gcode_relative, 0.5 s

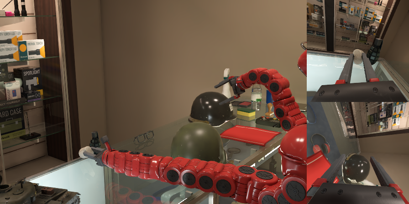R 731 -424 1180, 86 -7 -51, 47 -28 84, 80. L 982 216 1020, 98 -14 -10, -11 -95 30, 27. Camera -171 1182 1577, 62 -75 -23, -77 -63 -2

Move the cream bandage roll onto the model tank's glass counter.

T1 G91 G1 X-0.4 Y-0.6 Z0.1
T2 G91 G1 X8.8 Y-21.6 Z-2.6 A0.0 B-1.6 C1.6 S25.4
